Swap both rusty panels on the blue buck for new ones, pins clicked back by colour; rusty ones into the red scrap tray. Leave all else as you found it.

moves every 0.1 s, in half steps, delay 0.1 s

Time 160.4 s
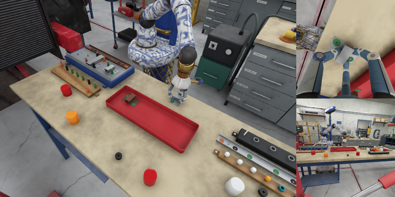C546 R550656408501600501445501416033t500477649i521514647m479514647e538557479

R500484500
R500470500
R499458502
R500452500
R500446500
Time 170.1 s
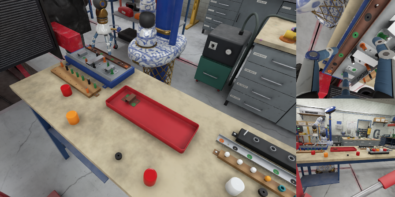C546 R443635491501600499441499419112t500470645i570540647m430541647e497524526

R500518500
hold
hold
hold
R500516500
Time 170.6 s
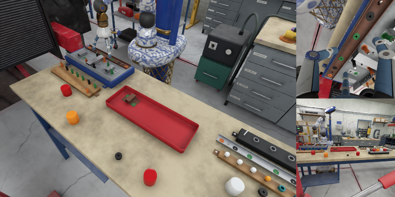C546 R443638491501600499440500420112t500470645i570540647m430541647e497525524

R500532500499500502500
R501536498
R501530498
R500518500
R500506500
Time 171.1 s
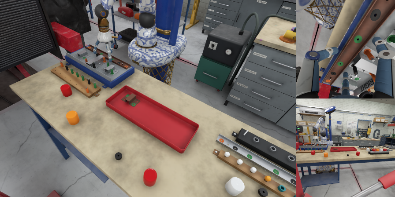C546 R443646490500600499440499420112t500470645i570540647m430541647e495526517

hold
hold
Rt500507501i500500499m498501499
Rt500503504i492495503m507496503
Rt500503503i490494503m510494503
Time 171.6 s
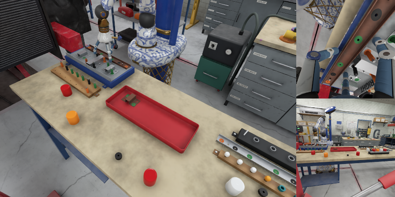C546 R443646490500600499440499420107t500474647i568539647m431540647e495526517

Rt500505502i490494503m509494503
Rt500508500i492495502m506496502
Rt500509499i490494502m506497501
Rt500510498i490494502
Rt500511497i490493501m504497500
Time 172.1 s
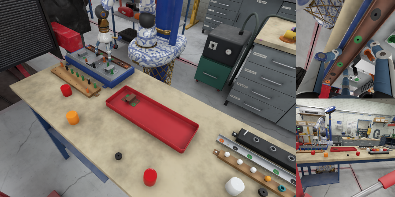C546 R443646490500600499440499420084t500481649i555534651m442534650e495526517

Rt500511496i491492501m504496500
Rt500510497i493491501m505494501
Ri495491501m504494501
Ri496491501
R500498500m503494501
R500488500
R500474500
R500462500500498500500
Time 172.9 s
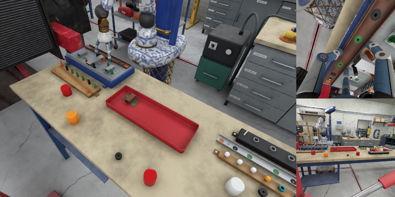C546 R443645490500600499440499420082t500482650i553533651m443534650e495526517

R500452500
R497450497
R491450488
R475460464
R458470439
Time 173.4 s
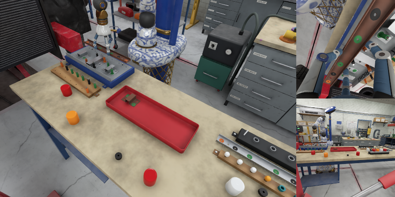C546 R443634489500600499441499419082t500482650i553533651m444534650e497524527

R446484419e488526401
R441494416
R437498412
R437500412499500502500
R441500414
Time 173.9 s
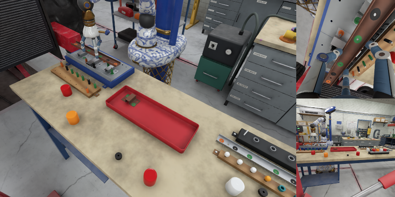C546 R429630469501600500441500419082t500482650i553533651m444534650e493531504

R444498417499498502500
R452498430
R460500446
R472500460
R481500474
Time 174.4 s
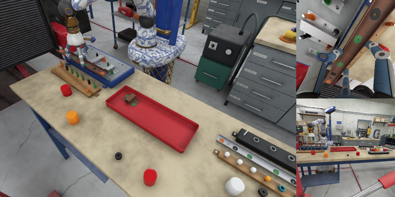C546 R415630448501600501442501419082t500482650i553533651m444534650e481545487

R491500488
hold
hold
hold
hold
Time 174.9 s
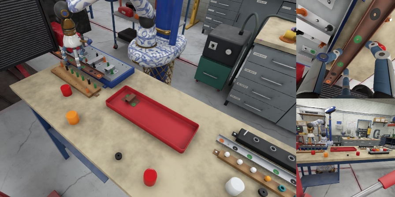C546 R413630446500600500442500419082t500482650i553533651m444534650e480546486

B500503500
B500508500
B500514500
B500520500
B500525500
B500531500
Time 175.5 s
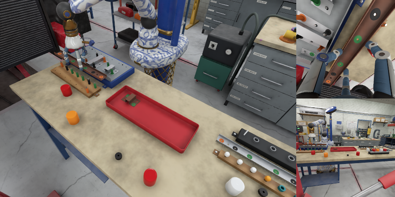C546 R419630442500600500442500419082t500482650i553533651m444534650e487546481

B500536500
B500540500
B500543500
B500547500
B500552500
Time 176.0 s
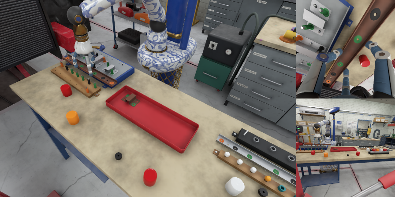C546 R433630431500600500442500419082t500482650i553533651m444534650e500546471

B500554500
B500556500
B500557500
B500557500
B500559500
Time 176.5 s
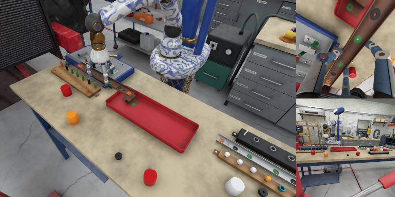C546 R456630414500600500442500419082t500482650i553533651m444534650e523546454

B500558500
B500557500
B500554500
B500552500
B500550500
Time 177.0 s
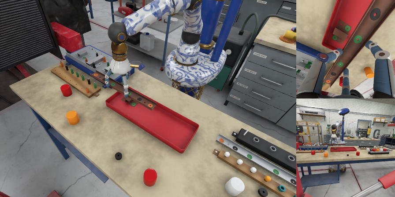C546 R483630394500600500442500419082t500482650i553533651m444534650e552546432

B500547500
B500544500
B500539500
B500534500
B500529500
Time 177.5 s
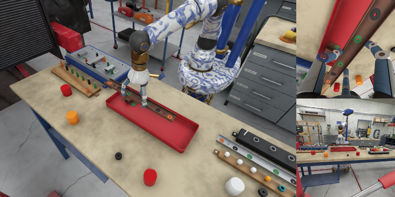C546 R501630381500600500442500419082t500482650i553533651m444534650e567546421

B500524500
B500519500
B500512500
B500507500
hold
